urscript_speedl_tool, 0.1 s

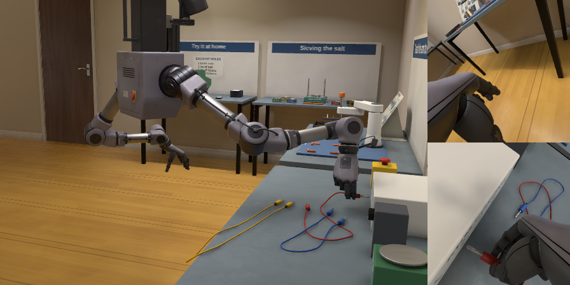R 476 469 1476, 20 91 36, -34 41 -85, 7, tips 14 36 124, 22 60 126, 5 57 125, -12 43 56, -28 39 51. L -179 613 2297, 0 100 0, -86 0 -51, 96, tips 15 12 123, 26 -105 124, 5 -106 125, -16 -106 122, -40 -102 103. Base. Camera 1301, 0 20 98, 100 -2 0

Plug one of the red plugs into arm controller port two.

speedl(in_tool([0.030, -0.009, -0.002, 0.00, 0.00, 0.00]), a=5) # right
rq_move(255) # right
set_thumb([0.000, 0.000, 0.000]) # right
set_index([0.000, 0.000, 0.000]) # right
set_middle([0.000, 0.000, 0.000]) # right
set_ring([0.000, 0.000, 0.000]) # right
set_little([0.000, 0.000, 0.000]) # right
speedl(in_tool([0.000, 0.000, 0.000, 0.00, 0.00, 0.00]), a=5) # left
rq_move(0) # left
set_thumb([0.000, 0.000, 0.000]) # left
set_index([0.000, 0.000, 0.000]) # left
set_middle([0.000, 0.000, 0.000]) # left
set_ring([0.000, 0.000, 0.000]) # left
set_little([0.000, 0.000, 0.000]) # left
set_base([0.000, 0.000, 0.00])
